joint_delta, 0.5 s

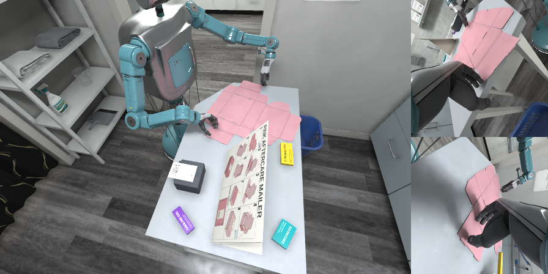R joints 9 32 -6 117 59 -74 -78, 442 -220 21, 51 -3 -86, 2 100 -2, 41, tips 15 18 124, 21 73 125, 4 75 125. L joints 49 36 -29 67 80 -80 -88, 559 288 20, 24 2 -97, -1 100 2, 42, tips 15 -19 124, 21 -77 126, 4 -75 125. Torso joints 331. Base. Camera 786 -758 833, -35 48 -81, 86 50 -8

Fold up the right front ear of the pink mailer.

R525512501530508465542502t500500500i501503500m500500500 L514512502532497477534499t500500500i500502499m500500500 B500500500
